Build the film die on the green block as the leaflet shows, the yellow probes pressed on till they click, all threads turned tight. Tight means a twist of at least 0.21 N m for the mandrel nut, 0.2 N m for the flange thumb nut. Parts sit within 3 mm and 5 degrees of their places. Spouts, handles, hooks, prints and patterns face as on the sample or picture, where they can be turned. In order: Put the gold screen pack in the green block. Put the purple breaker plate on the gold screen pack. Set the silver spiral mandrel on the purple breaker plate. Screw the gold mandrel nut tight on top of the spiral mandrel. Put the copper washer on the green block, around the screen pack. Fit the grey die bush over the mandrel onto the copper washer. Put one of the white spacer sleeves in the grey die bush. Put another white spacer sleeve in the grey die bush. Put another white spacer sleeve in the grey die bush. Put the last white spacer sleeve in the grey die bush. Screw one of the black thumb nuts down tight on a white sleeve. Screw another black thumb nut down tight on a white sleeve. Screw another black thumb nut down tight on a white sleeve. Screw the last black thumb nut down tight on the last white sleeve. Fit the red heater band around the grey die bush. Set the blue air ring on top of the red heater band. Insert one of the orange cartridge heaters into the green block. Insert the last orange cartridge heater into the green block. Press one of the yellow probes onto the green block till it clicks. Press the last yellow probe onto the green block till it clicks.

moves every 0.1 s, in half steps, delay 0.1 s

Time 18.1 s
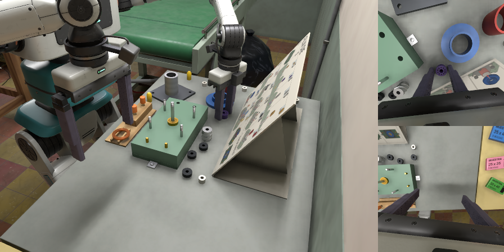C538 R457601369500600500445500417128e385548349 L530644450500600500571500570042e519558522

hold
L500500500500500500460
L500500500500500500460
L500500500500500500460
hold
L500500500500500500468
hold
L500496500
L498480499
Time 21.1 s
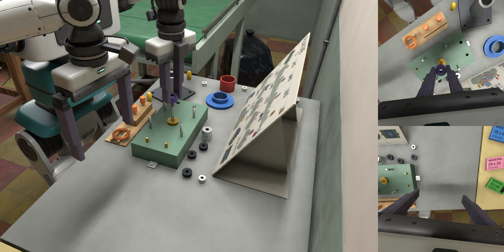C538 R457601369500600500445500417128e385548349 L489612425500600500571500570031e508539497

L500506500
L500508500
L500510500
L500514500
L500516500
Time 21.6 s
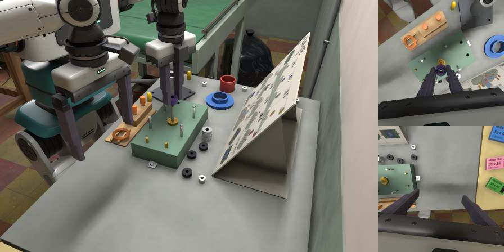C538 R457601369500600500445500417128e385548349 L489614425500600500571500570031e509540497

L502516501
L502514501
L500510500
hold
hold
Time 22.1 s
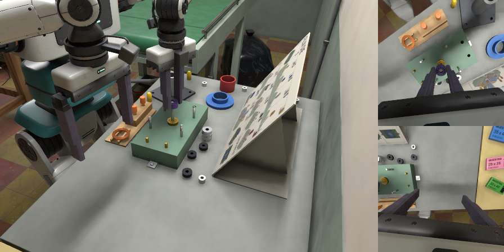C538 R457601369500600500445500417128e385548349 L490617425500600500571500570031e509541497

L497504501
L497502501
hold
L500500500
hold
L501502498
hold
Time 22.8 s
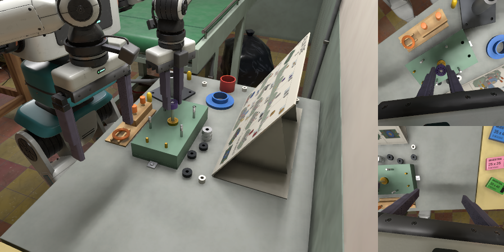C538 R457601369500600500445500417128e385548349 L489617425500600500571500570031e509541497

hold
L500500500
hold
L500502500
L500516500
L500532500
L500544500
L500546500
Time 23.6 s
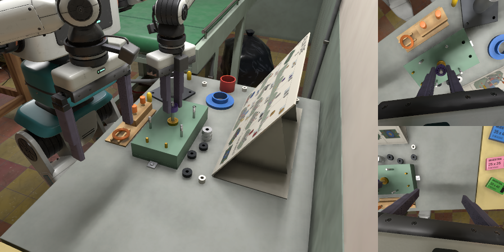C538 R457601369500600500445500417128e385548349 L489622425500600500571500570031e510544496

L500538500e501510494
L500524500
hold
L500502500
hold
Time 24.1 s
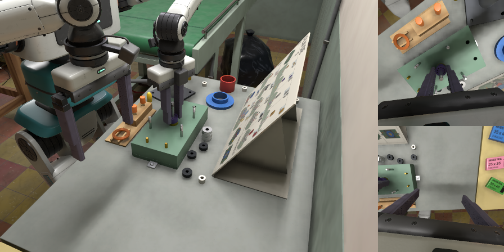C538 R457601369500600500445500417128e385548349 L489629425500600500571500570031e511546495

hold
L500500500500500500514
hold
hold
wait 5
L500488500
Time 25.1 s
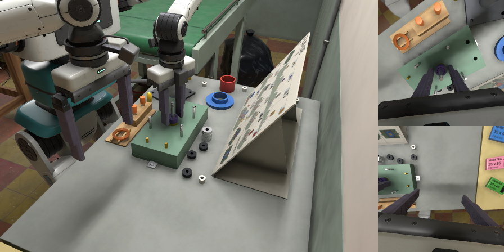C538 R457601369500600500445500417128e385548349 L489629425500600500571500570045e511546495

L500468500
L506442499
L515420498500502500500
L533414497500506500500
L554424493500508500500
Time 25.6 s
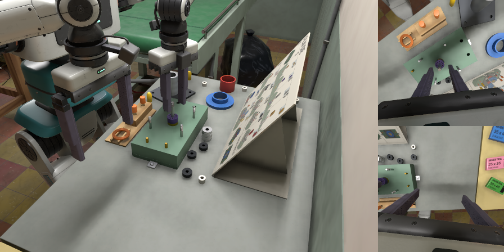C538 R457601369500600500445500417128e385548349 L493613424500600500572500569045e509540498

L572450491500510500500
L581482491502512501500
L574522492500512500500e506518494
L556560493501508498500
L538586495501504498500
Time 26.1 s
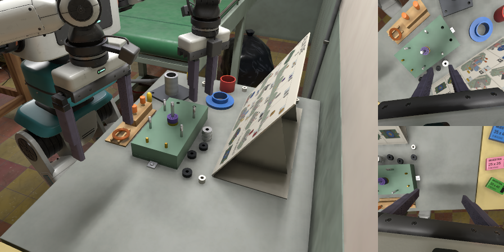C538 R457601369500600500445500417128e385548349 L512612422499600500579500562045e510544497

L521596497498504499500
L511586497498502499500
L504566500
L501540498
L500516500
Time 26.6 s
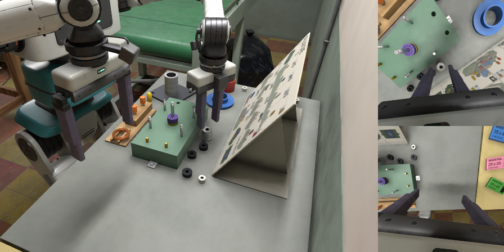C538 R457601369500600500445500417128e385548349 L515633421499600500580500560045e513554496

hold
hold
L500500500
L500508500
L500522500
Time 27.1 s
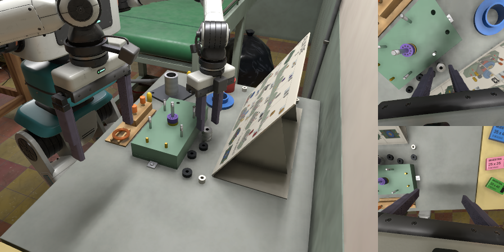C538 R457601369500600500445500417128e385548349 L515633422500600500580500560045e513554496

L500534500
L500538500
L500536500
L500526500
L498516499
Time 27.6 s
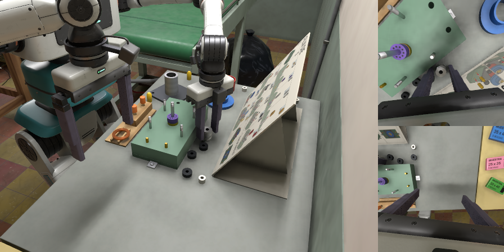C538 R457601369500600500445500417128e385548349 L515642422500600500580500560045e514559495

hold
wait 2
L502500501500500500460
L502500501500500500460
L500500500500500500460
L500500500500500500461
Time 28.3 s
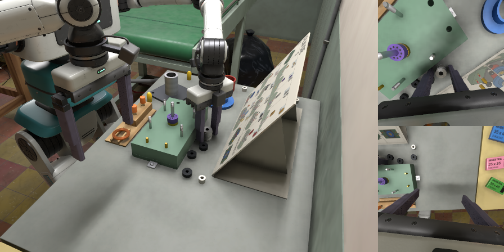C538 R457601369500600500445500417128e385548349 L515643422500600500580500560030e514559495

hold
hold
L500486500
L497462501e496472502
L496432500
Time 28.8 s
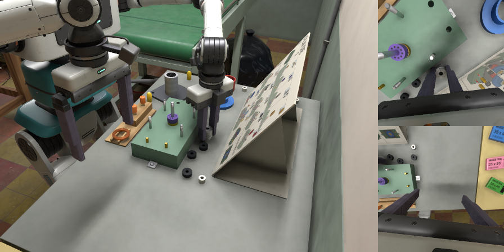C538 R457601369500600500445500417128e385548349 L515640422500600500580500560029e513557496

L490408501
L480398502
L466398505
L449408506
L429424508
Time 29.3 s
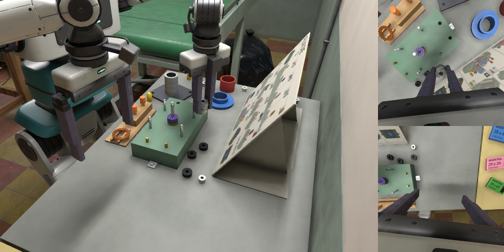C538 R457601369500600500445500417128e385548349 L507614423500600500580500560029e511544498

L420446511
L423470511e486468500
Re499492502 L439496507
L465522504
L485528502
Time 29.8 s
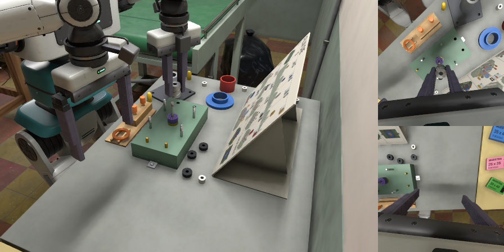C538 R457601369500600500445500417128e385547349 L490609425500600500580500561029e508538498

L496516500
L500502500
hold
L500500500
L500502500
L500504500
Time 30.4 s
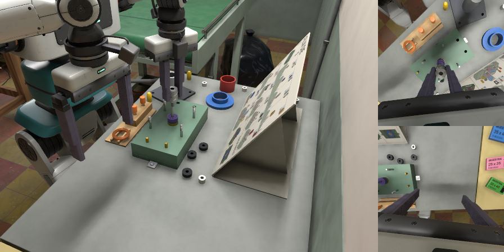C538 R457601369500600500445500417128e385547349 L490611425500600500580500560029e509539497

L499506502
L499508502
L500510500
L500514500
L500516500
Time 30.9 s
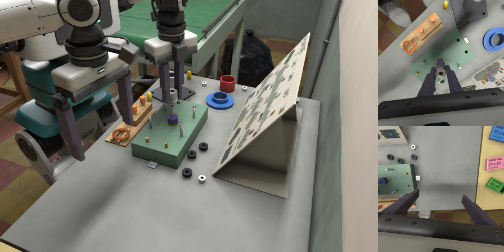C538 R457601369500600500445500417128e385547349 L489613425500600500580500560029e509540497

L500516500
L500510500
L500504500
hold
hold
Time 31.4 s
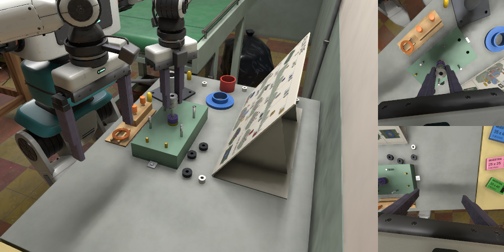C538 R457601369500600500445500417128e385547349 L489616425500600500580500561029e510541497

L500518500
L500538500
L500540500
L500528500
L500514500
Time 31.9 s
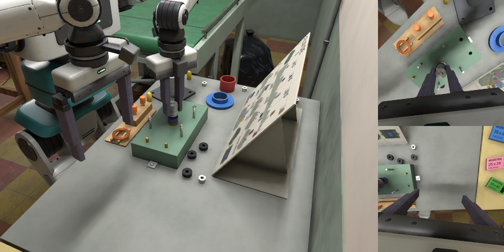C538 R457601369500600500445500417128e385547349 L489624425500600500580500560029e511545496

hold
hold
L500500500500500500516
hold
hold
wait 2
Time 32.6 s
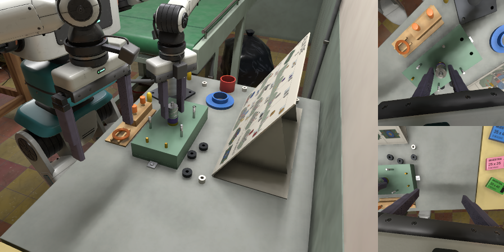C538 R457601369500600500445500417128e385547349 L489625425500600500580500560045e511545496

hold
L500488500
L500464500
L505440503500496500500
L513426510502490501500e491464518
L522434521502480504500
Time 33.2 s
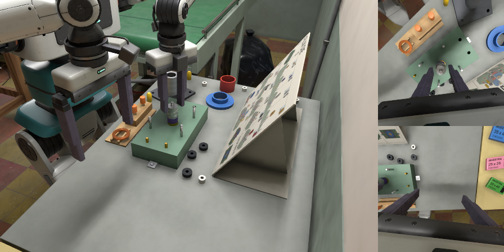C538 R457601369500600500445500417128e385547349 L491613426499600500577500563045e510540498

L533458530504470505500
L540482534506466506500
L543496536506464506500
L543500536504462505500
L543502536504462505500
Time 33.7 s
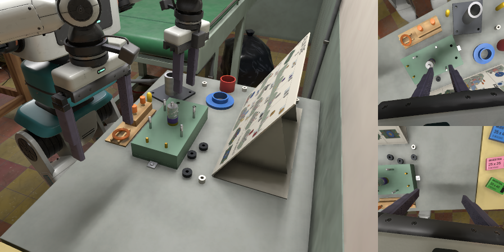C538 R457601369500600500445500417128e385547349 L500607434494600503557501582045e512539508

L542502535504464505500
L542502535506464506500e506500532
L543502534503464507500e505500534
L543500534503464507500
L542500535503464507500
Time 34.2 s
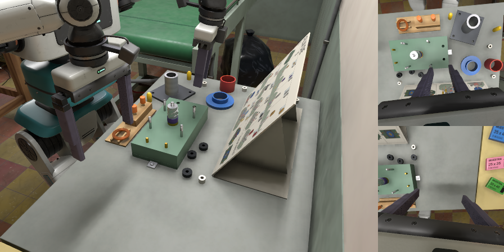C538 R457601369500600500445500417128e385547349 L511608443488599503525501597045e514540518

L543500534501462506500
L543502534500464507500
L543502534500464507500
L543502534500464507500
L544502532499464506500
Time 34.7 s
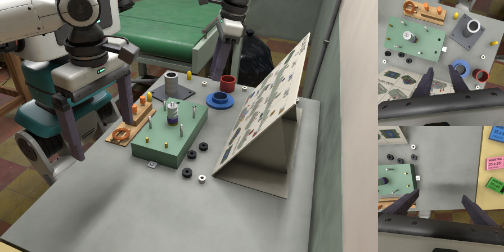C538 R457601369500600500445500417128e385547349 L523608453481598498490500600045e515543527

L544502532499462506500
L544500532499462506500e499504532
L544500532499464506500e497502531
L544500532499464506500
L544502532497464505500
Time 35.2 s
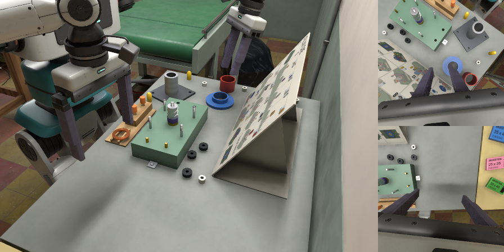C538 R457601369500600500445500417128e385547349 L535608462477597489456500590045e515545536

L544502532497464505500
L544500532497464505500
L545500530497462505500
L546502531495462504500
L546502531495464504500
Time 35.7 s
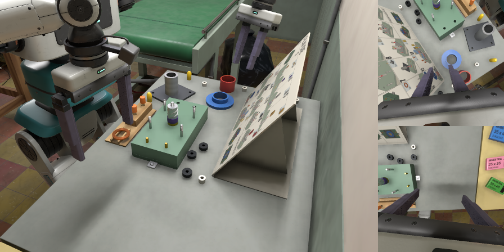C538 R457601369500600500445500417128e385547349 L547608470478595477428500569045e514549545

L546500531495464504500
L546500531495464504500
L546502531494462501500
L548502530494462501500e492504524
L549504528493464503500e494504517
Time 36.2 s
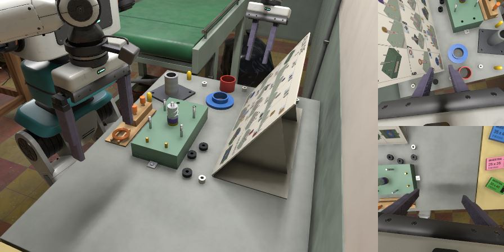C538 R457601369500600500445500417128e385547349 L560609479485593466408500540045e512551551

L550510526494464501500e494506517
L550518526494462501500
L552522523493462500500
L552532516493464500500
L554544508494464499500
